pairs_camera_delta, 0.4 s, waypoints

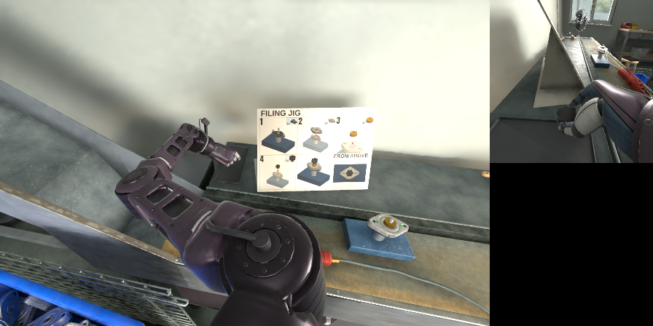R -45 -22 751, 28 25 93, 88 32 -35, 18, tips 13 17 104, 12 59 105, 6 36 54, -8 34 49, -18 33 44. Base. Head -72 42. Camera 578, 0 -74 -67

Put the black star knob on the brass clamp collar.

position x=+47 y=+19 z=-86 rotation rx=-1.8 ry=+5.5 rz=+6.7 grip=-15 thumb thumb_x=+3 thumb_y=+30 thumb_z=-10 index index_x=+5 index_y=-29 index_z=-11 middle middle_x=+0 middle_y=+1 middle_z=-2 ring ring_x=+0 ring_y=+1 ring_z=-2 little little_x=+0 little_y=+1 little_z=-1 | base forward=+0 left=+0 turn_left=+0.0 | head pan=+0.1 tilt=+0.0
